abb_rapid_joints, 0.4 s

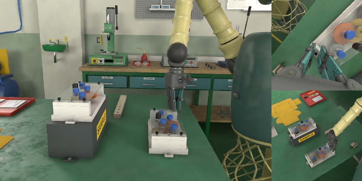R joints 149 7 41 128 139 39 137, 499 34 946, 0 1 -100, 93 36 0, 16. Torso joints 552. Base. Camera 761 1029 1271, -9 -97 -25, -100 8 2
MoveAbsJ [149.1,7.3,41.3,128.1,139.0,39.1,137.5], vmax, fine, tool0;
g_MoveTo 16.1;
Set_torso [552.0];
Set_base [0.0,0.0,0.0];

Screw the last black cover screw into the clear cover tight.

MoveAbsJ [147.0,9.8,43.5,128.4,134.5,41.5,127.5], vmax, fine, tool0;
